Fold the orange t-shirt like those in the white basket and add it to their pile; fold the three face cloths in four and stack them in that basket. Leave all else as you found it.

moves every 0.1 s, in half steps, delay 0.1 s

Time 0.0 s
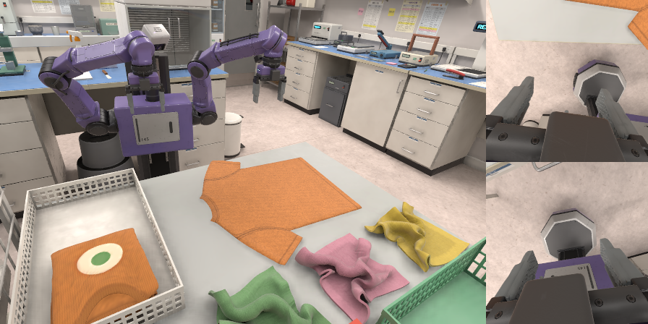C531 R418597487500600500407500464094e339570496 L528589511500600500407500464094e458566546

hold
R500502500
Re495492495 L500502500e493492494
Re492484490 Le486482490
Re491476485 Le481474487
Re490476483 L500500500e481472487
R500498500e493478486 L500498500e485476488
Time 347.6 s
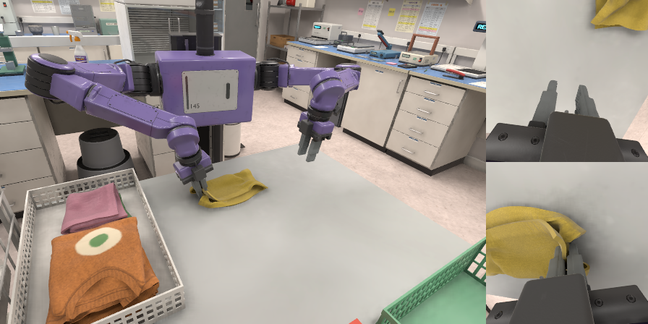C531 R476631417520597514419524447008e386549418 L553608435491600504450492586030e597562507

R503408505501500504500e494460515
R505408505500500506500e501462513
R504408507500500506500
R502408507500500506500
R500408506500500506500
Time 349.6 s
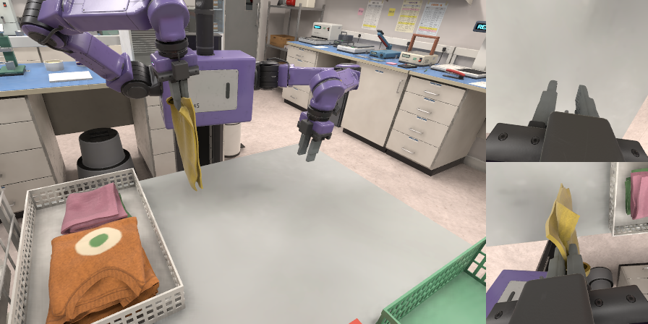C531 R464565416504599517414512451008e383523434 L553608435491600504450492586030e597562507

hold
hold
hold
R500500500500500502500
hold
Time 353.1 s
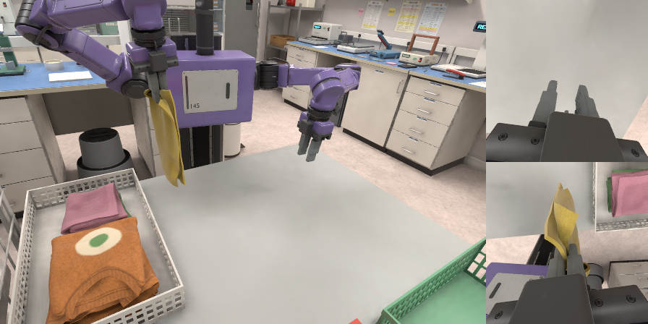C531 R451559411501598519416511447008e378524437 L553608435491600504450492586030e597562507

R431484470503490505500
R429488469503488505500
R429492469503488505500
R429494469505488505500e480512507
R429494471505488505500
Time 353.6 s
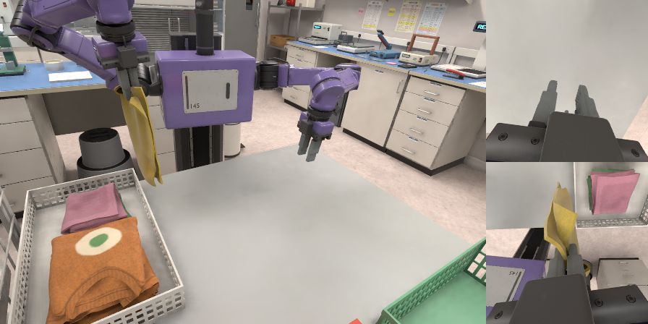C531 R435557404497598521420510441008e372526440 L553608435491600504450492586030e597562507

R429496469505488505500
R429500469503488505500
R433506472503488505500
R444512477503488505500
R459514483
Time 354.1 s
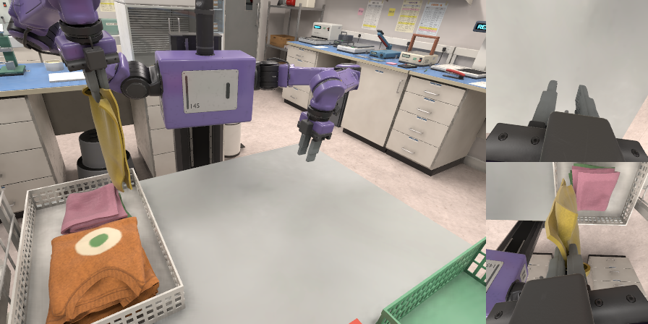C531 R421557398492597524425510435008e368527441 L553608435491600504450492586030e597562507

R476510490501494502500
R489506495
hold
hold
hold
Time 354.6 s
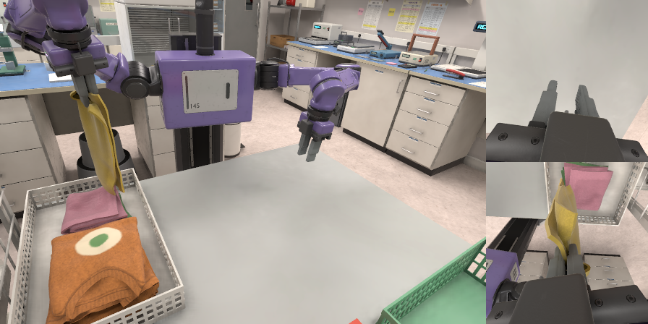C531 R418558396490597524426510433008e368528442 L553608435491600504450492586030e597562507

hold
hold
hold
hold
hold
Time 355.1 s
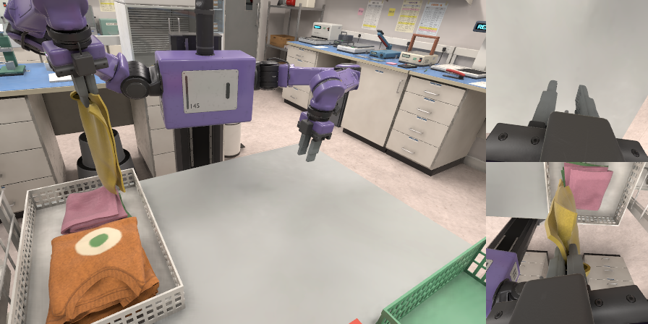C531 R418559396490596524426510433008e368528442 L553608435491600504450492586030e597562507

hold
hold
hold
hold
hold
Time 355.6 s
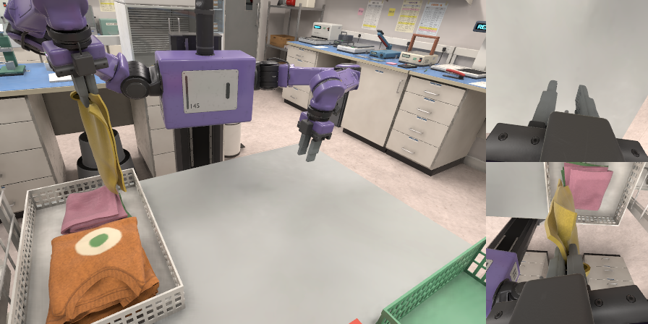C531 R418559396490596524426510433008e368528442 L553608435491600504450492586030e597562507

hold
R500500500500498500500
hold
hold
hold
R506500491499498498500
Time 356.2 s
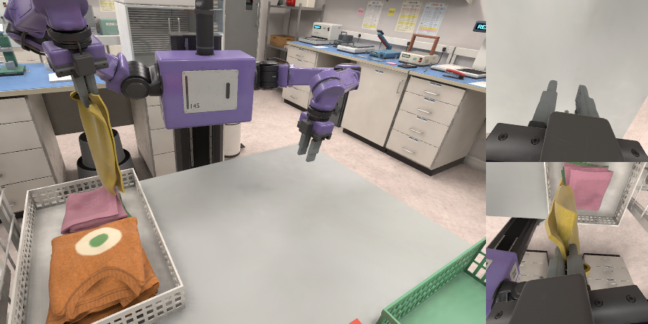C531 R418559396490596525426510433008e368528441 L553608435491600504450492586030e597562507

R513504481
R515510475497500497500
R513520474
R507534481497502497500
R499544489499504498500
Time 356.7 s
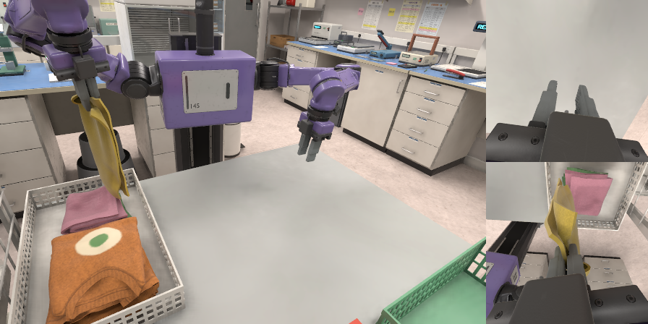C531 R420560393492597523426510433008e369529439 L553608435491600504450492586030e597562507

R489550493499504498500
R484550492499506498500
R480548491497506497500
R478546490495508497500
R474542489494508499500
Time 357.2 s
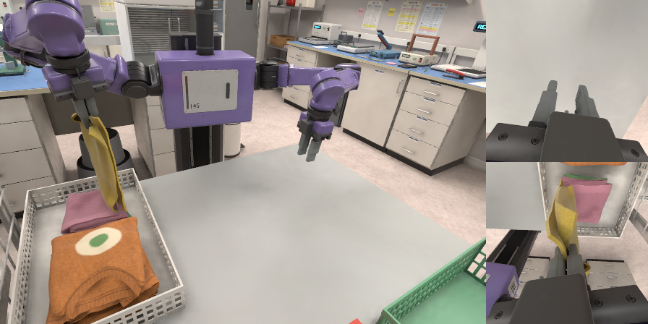C531 R418570390494597523424511436008e365537437 L553608435491600504450492586030e597562507

R470540488494510500500
R468540488494510500500
R466540487491508502500
R466538487491506504500
R464536487490506506500
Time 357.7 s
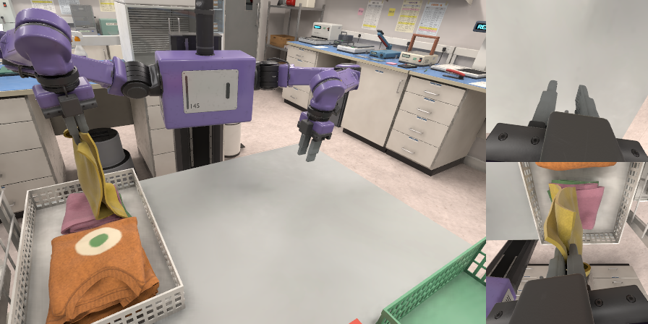C531 R412579388496598518420508440008e359546439 L553608435491600504450492586030e597562507

R462536486492506506500
R462536486492506506500
R464538487490506508500
R466540487490506508500
R466544487489504510500
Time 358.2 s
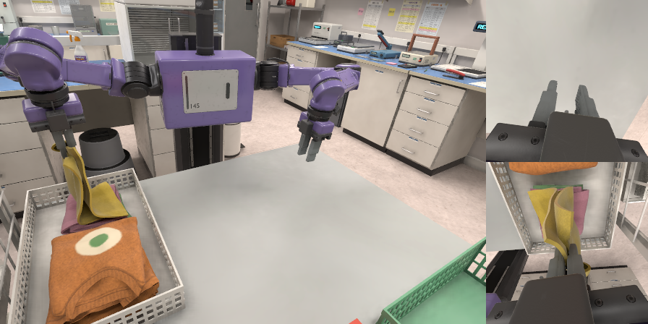C531 R405586385493599513418502443008e356551440 L553608435491600504450492586030e597562507

R466546487489502510500
R468548488489502510500
R474546489487502511500
R483540494487504511500
R494532499488504514500
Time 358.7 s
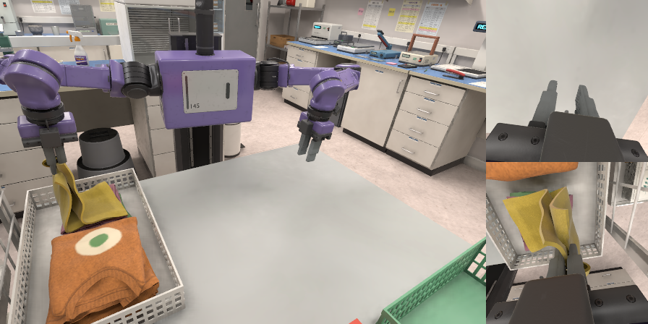C531 R398596382487599506417493445008e352556443 L553608435491600504450492586030e597562507

R510524509488504515500
R525520517489506518500
R532514521490506516500
R530508518493504513500
R521504514
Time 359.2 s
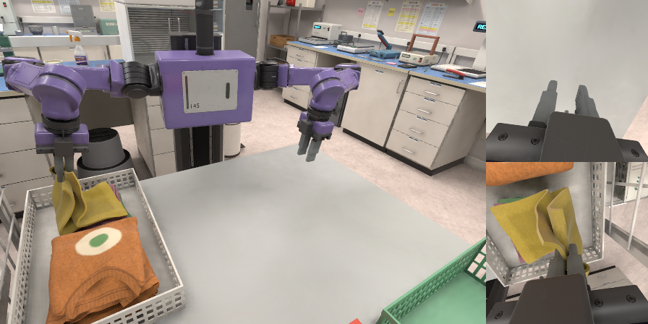C531 R400602384477597498416479449008e352557443 L553608435491600504450492586030e597562507

hold
hold
hold
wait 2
R500498500500502502500
R502500500499500504500
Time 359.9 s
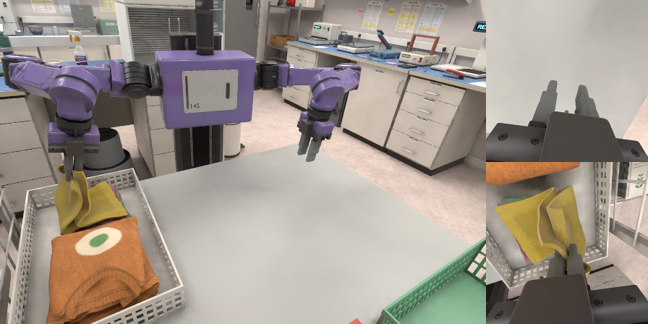C531 R403602386474597497417476450008e353556442 L553608435491600504450492586030e597562507

R508504502496500507500
R517508506493498513500
R525512508489498518500e518490480
R529516509488496522500
R529520509486496521500
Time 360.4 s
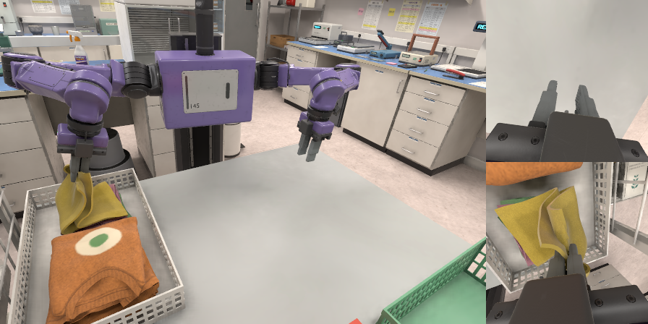C531 R406604387466594492420466451008e356554439 L553608435491600504450492586030e597562507

R527524509486496521500
R523528508486496521500
R521530505486496523500
R517534504486494523500
R515536504486494521500
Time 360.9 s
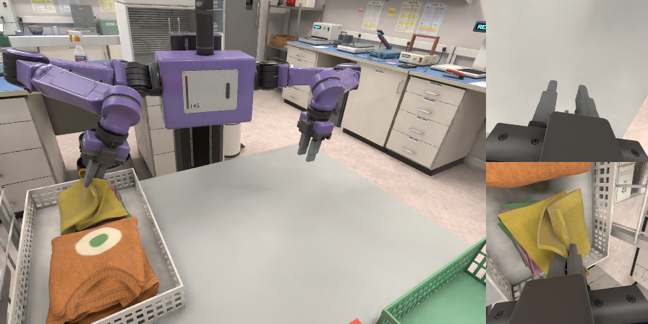C531 R411610388452586481428449453007e362550433 L553608435492600504450492586030e597562507

R512536503487494517500
R508534502490496516500
R504528501491496512500
R502520500
hold
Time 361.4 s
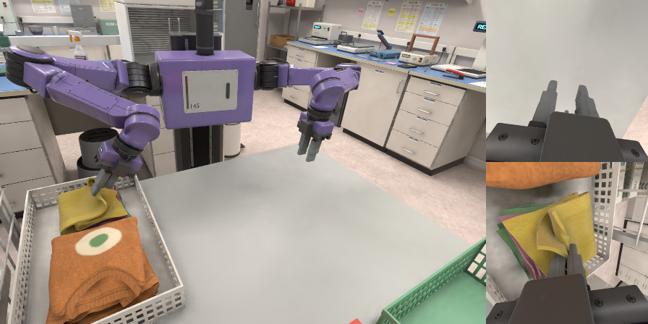C531 R413616389444579474435439455007e367549429 L553608435492600504450492586030e597562507

R500504500
hold
hold
hold
R501498502500500500513
R503498503500498500521
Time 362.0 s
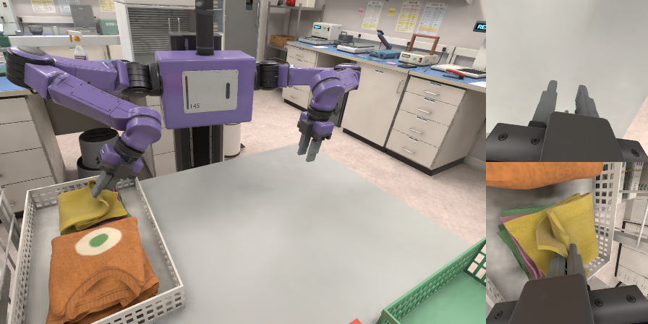C531 R413617389444578473435438455020e367549429 L553608435491600504450492586030e597562507

hold
R503498503
R509496506
R517490515500502498503
R531482524503502495500e512486495
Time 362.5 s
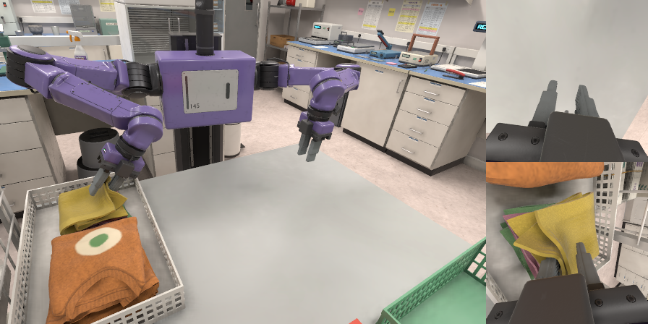C531 R414616390444578473436439454031e368548428 L553608435491600504450492586030e597562507

R540474531507502489500
R545466532509502482500
R544462530510502478500
R541456527513502472500
R537450524514502470503
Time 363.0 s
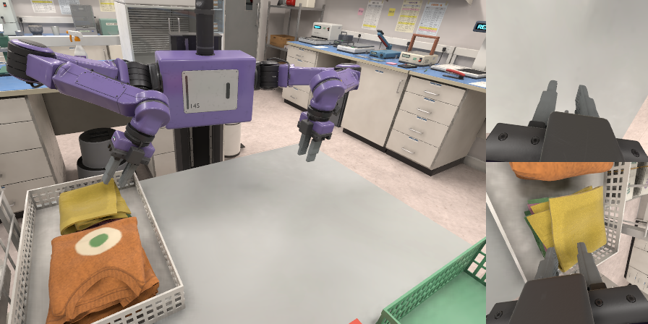C531 R423609396454586479428450452031e369545429 L553608435491600504450492586030e597562507

R538446520516502469500
R539446518516502469500
R541446519514502469500
R543448517512504468500e487502511
R545450518510504468500
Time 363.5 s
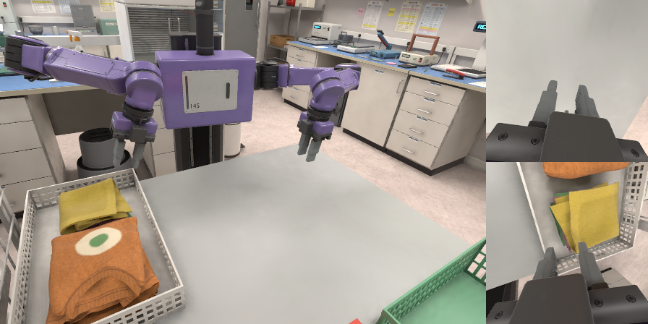C531 R431598400474596489419472449034e365543433 L553608435491600504450492586030e597562507

R545452516512504470500
R540460512509502473500
R530470510507502479500
R519482505
hold
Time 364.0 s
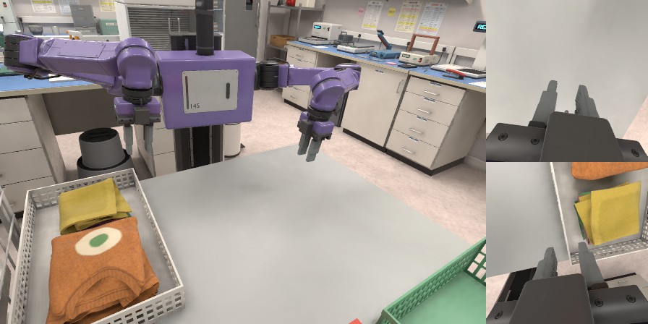C531 R438590403491600495414490449034e365543434 L553608435491600504450492586030e597562507

hold
hold
hold
R491506494500500500503
R482514483500498500504
R468526471502496500500
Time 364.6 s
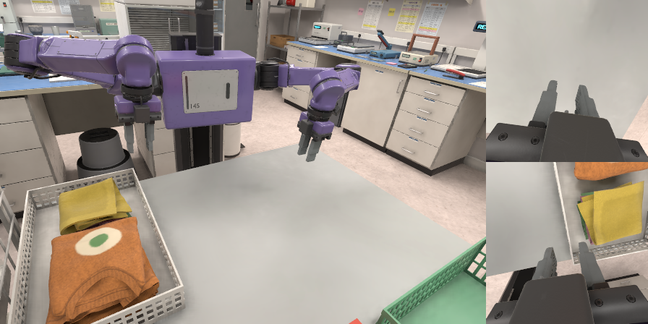C531 R439590403492600495414491449037e365543434 L553608435491600504450492586030e597562507

R462534463501494502500
R459540460501494502500
R459542459501494502503
R463546459501494502500
R464548462501492502500
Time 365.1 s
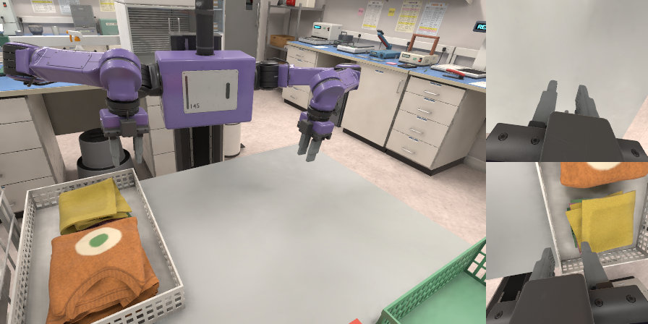C531 R432597395491600496416491446041e361548435 L553608435491600504450492586030e597562507

R466552462501492504500
R470552463
R472556464501496504500e498528493
R474558466500496502503
R477562469500494502500
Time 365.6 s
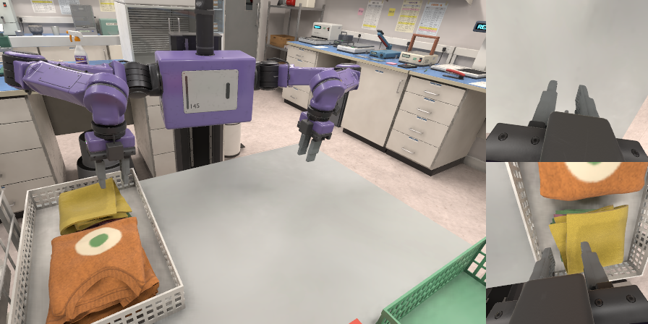C531 R424609387489599497419489442043e360555434 L553608435491600504450492586030e597562507

R482564475500494502500
R488566482
R492566490500498502500
R495558495
R499544498
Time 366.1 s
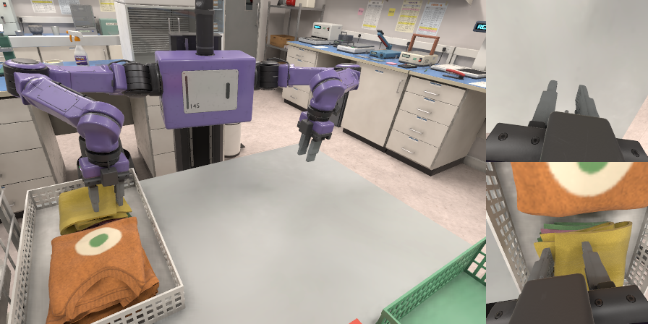C531 R421621382488599497421488440044e360558433 L553608435491600504450492586030e597562507

R500526500500500500497
hold
hold
hold
hold
hold
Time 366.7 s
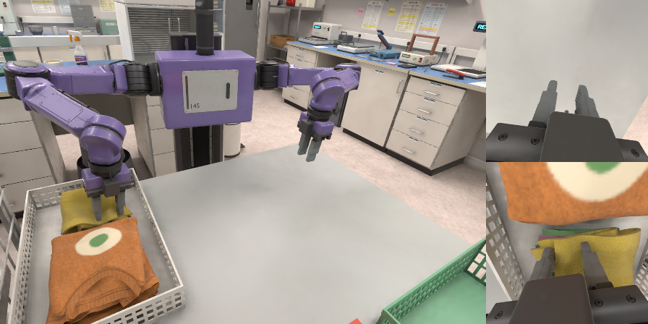C531 R421627382487599497421488440041e361559432 L553608435491600504450492586030e597562507

R500502502500500500503
R501502502
R503502503500500500490
R505502505500502500490
R507502506500502500497
R507502506
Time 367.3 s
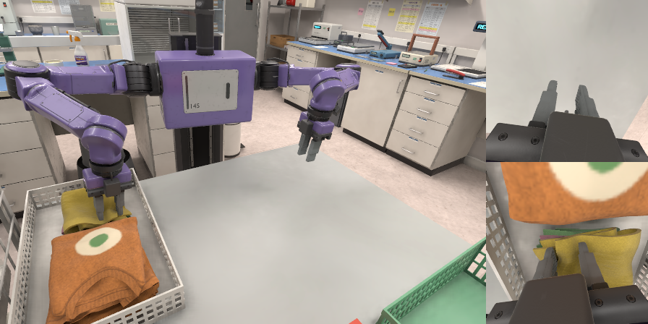C531 R422627383487599497421488440034e361559432 L553608435491600504450492586030e597562507

R507502506500500500494
R507502506
R507502506500500498495
R507502506
R507502506500500498494
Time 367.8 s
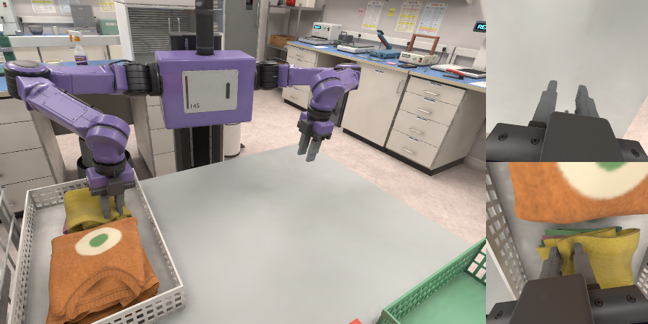C531 R423627384487599497421488440022e361558432 L553608435491600504450492586030e597562507

R507502506
R507502506500500500493
R507502506
R507502506500500500493
R505502503500500500493
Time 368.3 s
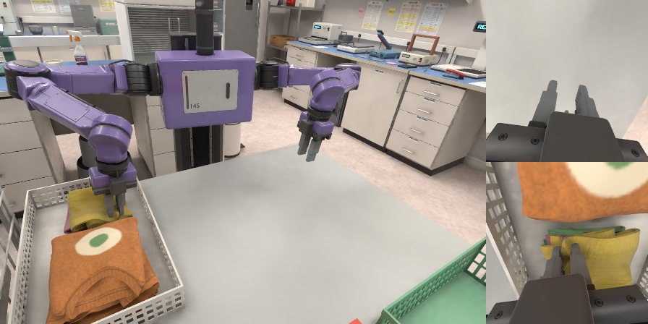C531 R424627385487599496421487440013e362558431 L553608435491600504450492586030e597562507

R503502503500500498494
R501502502502500499494
R501502502502500499494
hold
hold
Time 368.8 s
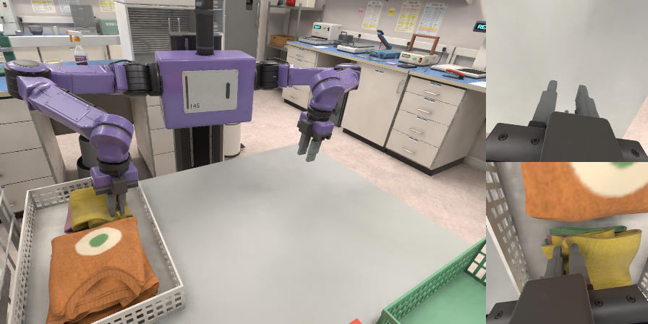C531 R425627385487599497421488440012e362558431 L553608435491600504450492586030e597562507

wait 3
R498502500500500500510
R495502497500500500505
R491502494500500500504
R489502493
R489500493500500498512
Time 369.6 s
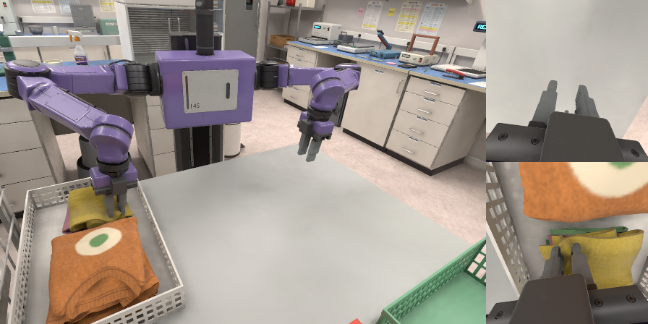C531 R424627384487599497421488440018e362558431 L553608435491600504450492586030e597562507

R491500494
R491500494500500500506
R493500494
R493502494500500500506
R495502495
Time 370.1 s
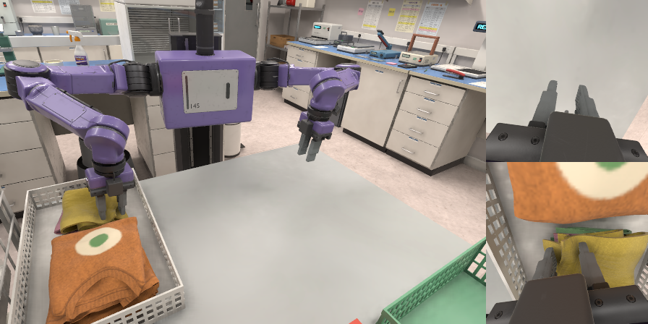C531 R422627383487599497421488440036e361558432 L553608435491600504450492586030e597562507

R495500497500500500503
hold
R498502500
hold
hold
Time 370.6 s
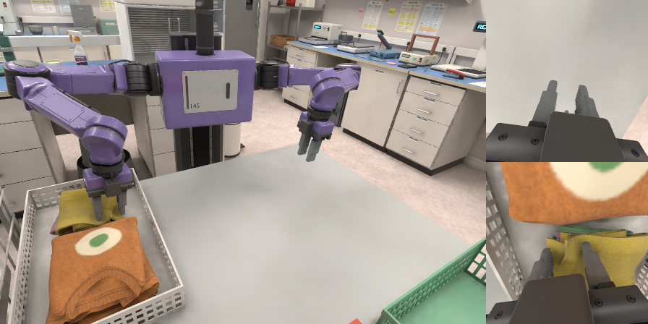C531 R421627383487599497421488440044e361558432 L553608435491600504450492586030e597562507

hold
R500490500
R500478500
R500464498496502501500
R502456499492504506495
R513452497485506517500
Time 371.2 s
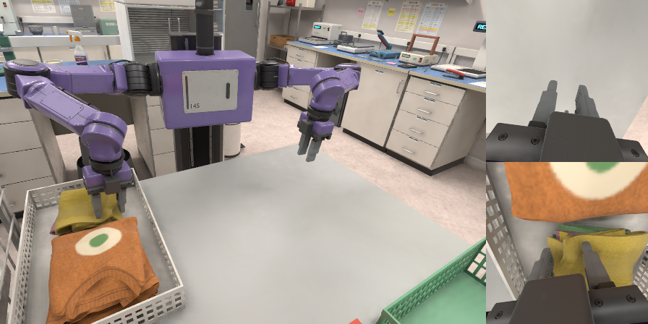C531 R421624382486599496421487440045e361557432 L553608435491600504450492586030e597562507

R525452498479508526493
R536460497476510531500
R542468496473510532500
R541476492473508534500e577454458
R535484491473508532497
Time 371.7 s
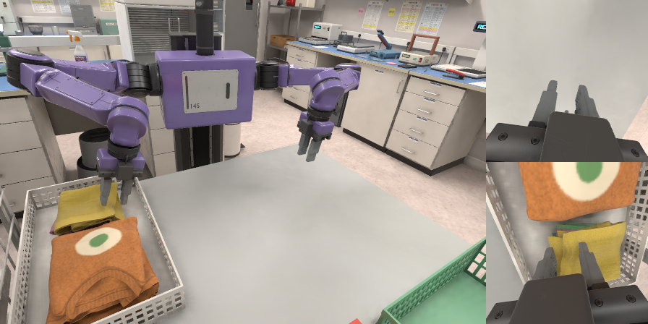C531 R427616382470594484422466448035e369550428 L553608435492600504450492586030e597562507

R529490491477506527500
R520494493482504520500
R512496495
hold
R502498500498500501500
